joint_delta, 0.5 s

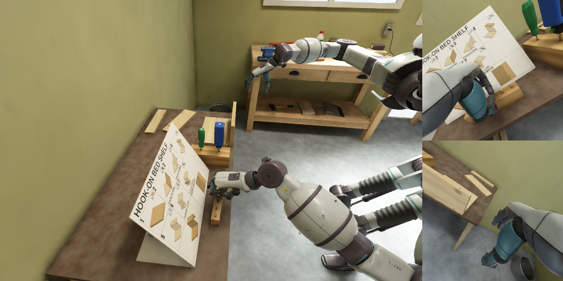R joints 114 84 -80 115 69 -61 36, 682 -470 165, 1 0 -100, 100 0 1, 90, tips 21 3 153, 30 113 155, 6 113 154. L joints 72 50 -41 106 30 -62 42, 842 287 51, 27 -1 -96, -96 3 -27, 0, tips 24 -46 133, 28 -68 136, 9 -54 84. Torso joints 371. Base. Camera 812 788 727, 10 -78 -62, -99 -13 1

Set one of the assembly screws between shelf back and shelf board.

R500500500500500500500501t500500500i500500500m500500500 L505501502504505493498500t501496498i501506496m500499496 B500500500
